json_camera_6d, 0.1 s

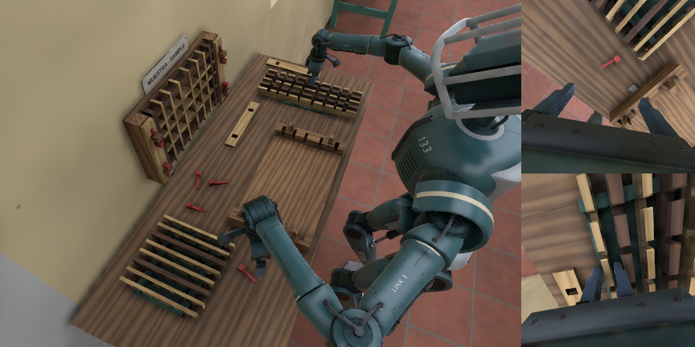R 235 -406 1531, -1 59 81, -36 75 -55, 22. L -6 206 923, -1 58 81, -12 -81 58, 110. Base. Camera 1039, 1 -59 -81
{"right": {"position": [0.235, -0.406, 1.531], "rotation": [0.931, 0.302, -0.203, -0.364, 0.752, -0.550], "gripper": 0.022}, "left": {"position": [-0.006, 0.206, 0.923], "rotation": [-0.993, 0.087, -0.077, -0.115, -0.809, 0.577], "gripper": 0.110}, "base": [0.000, 0.000, 0.000]}

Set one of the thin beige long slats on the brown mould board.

{"right": {"position": [0.235, -0.405, 1.531], "rotation": [0.931, 0.303, -0.203, -0.364, 0.752, -0.549], "gripper": 0.000}, "left": {"position": [-0.006, 0.206, 0.923], "rotation": [-0.993, 0.087, -0.077, -0.115, -0.809, 0.577], "gripper": 0.110}, "base": [0.000, 0.000, 0.000]}
